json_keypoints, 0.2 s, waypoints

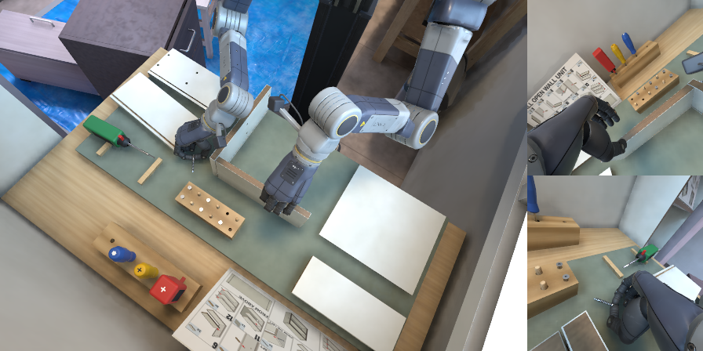R 497 -226 44, 27 7 -96, 35 -93 3, 0, tips 18 36 106, 20 52 108, 7 44 67, -10 42 59, -22 41 54. L 540 31 195, -5 2 -100, -96 27 6, 33, tips 15 -23 124, 21 -71 125, 4 -71 125, -13 -71 122, -27 -74 109. Base. Camera 762 39 840, -35 -7 -93, -38 92 7
{"right": {"points": [464.9, -235.1, 159.5, 493.6, -217.0, 43.9, 500.7, -235.7, 44.5], "thumb": [17.7, 36.0, 106.1], "index": [19.7, 52.5, 108.2], "middle": [6.7, 44.2, 66.8], "ring": [-9.9, 41.6, 59.3], "little": [-21.6, 40.6, 53.6]}, "left": {"points": [546.9, 29.3, 315.3, 514.8, 38.5, 197.0, 566.0, 24.2, 193.9], "thumb": [15.5, -22.8, 124.1], "index": [21.0, -71.1, 125.3], "middle": [3.9, -70.9, 125.4], "ring": [-12.8, -70.9, 121.5], "little": [-27.2, -73.6, 109.1]}, "base": [0.0, 0.0, 0.000]}

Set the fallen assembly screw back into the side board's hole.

{"right": {"points": [457.4, -231.8, 176.7, 493.6, -215.8, 62.9, 505.4, -233.0, 66.2], "thumb": [18.7, 39.1, 105.1], "index": [19.7, 49.5, 106.2], "middle": [6.7, 44.1, 67.5], "ring": [-9.9, 41.5, 60.2], "little": [-21.6, 40.6, 54.5]}, "left": {"points": [546.4, -0.9, 314.6, 514.4, 8.2, 196.4, 565.0, -5.6, 193.3], "thumb": [15.5, -22.6, 124.1], "index": [21.9, -71.5, 125.3], "middle": [3.1, -70.0, 125.2], "little": [-27.7, -73.2, 109.3]}, "base": [0.0, 0.3, 0.000]}
